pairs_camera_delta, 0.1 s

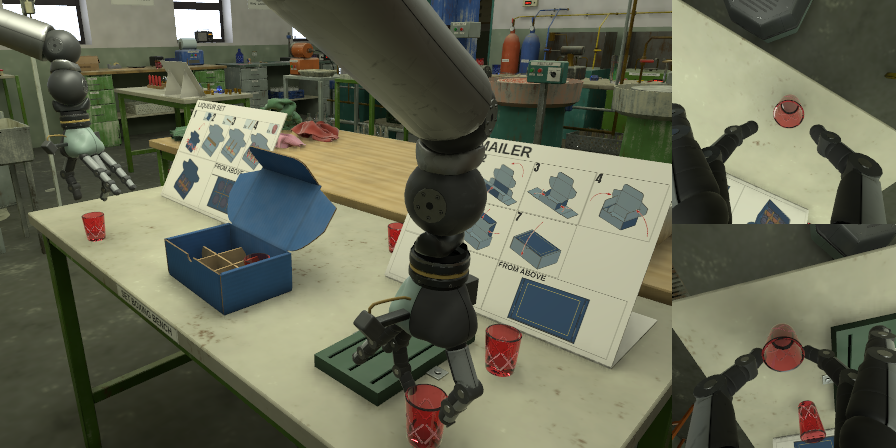R 102 190 590, -1 93 36, -58 -30 76, 41, tips 0 -31 145, 23 95 136, 0 28 146, -23 94 137. L -553 -69 1194, 8 96 27, -92 -3 38, 60, tips 0 40 145, 23 -103 129, 0 -38 146, -23 -103 129. Base. Camera 1220, -1 -94 -33

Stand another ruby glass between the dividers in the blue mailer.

R: position x=-10 y=-31 z=+3 rotation rx=+0.0 ry=+1.4 rz=+0.6 grip=-15 thumb thumb_x=+0 thumb_y=+11 thumb_z=-3 index index_x=+0 index_y=-6 index_z=+4 middle middle_x=+0 middle_y=-15 middle_z=-4 ring ring_x=+0 ring_y=-5 ring_z=+3 | L: position x=+0 y=+0 z=+0 rotation rx=+0.0 ry=+0.0 rz=-0.1 grip=+1 thumb thumb_x=+0 thumb_y=+0 thumb_z=+0 index index_x=+0 index_y=+0 index_z=+0 middle middle_x=+0 middle_y=+0 middle_z=+0 ring ring_x=+0 ring_y=+1 ring_z=+0
